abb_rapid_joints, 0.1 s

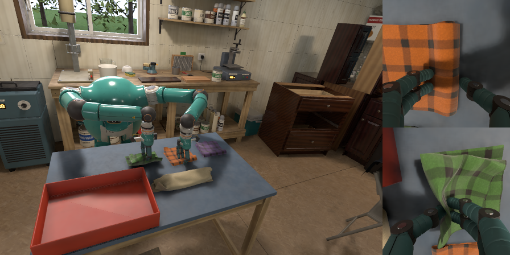R joints 132 24 -80 69 101 -90 -109, 528 95 53, 0 -1 -100, -100 -3 0, 0, tips 0 -7 143, 12 8 145, -12 9 145. L joints 119 78 -85 95 -78 86 44, 545 285 18, -5 1 -100, 100 2 -5, 38, tips 0 28 145, 12 -27 146, -12 -27 146. Torso joints 321. Base. Camera 1376 -113 689, -79 40 -46, 40 91 11
T_ROB_R: MoveAbsJ [131.6,24.3,-80.5,68.9,101.0,-90.5,-108.7], vmax, fine, tool0;
T_ROB_R: g_MoveTo 0.0;
T_ROB_R: Set_thumb [0.0,-7.4,143.5];
T_ROB_R: Set_index [11.5,8.0,145.3];
T_ROB_R: Set_middle [-11.5,9.0,145.2];
T_ROB_L: MoveAbsJ [118.9,78.2,-85.0,95.5,-78.0,86.2,43.9], vmax, fine, tool0;
T_ROB_L: g_MoveTo 38.4;
T_ROB_L: Set_thumb [0.0,28.4,145.2];
T_ROB_L: Set_index [11.5,-27.1,146.3];
T_ROB_L: Set_middle [-11.5,-27.2,146.2];
Set_torso [321.1];
Set_base [0.0,0.0,0.0];

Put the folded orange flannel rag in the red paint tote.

T_ROB_R: Set_thumb [0.0,10.3,133.8];
T_ROB_R: Set_index [11.5,-6.5,138.6];
T_ROB_R: Set_middle [-11.5,-6.1,138.1];
T_ROB_L: MoveAbsJ [118.8,78.6,-85.0,96.0,-78.0,86.2,44.0], vmax, fine, tool0;
T_ROB_L: g_MoveTo 18.7;
T_ROB_L: Set_thumb [0.0,19.6,143.6];
T_ROB_L: Set_index [11.5,-19.9,145.2];
T_ROB_L: Set_middle [-11.5,-20.0,145.1];
Set_base [0.1,0.0,0.0];
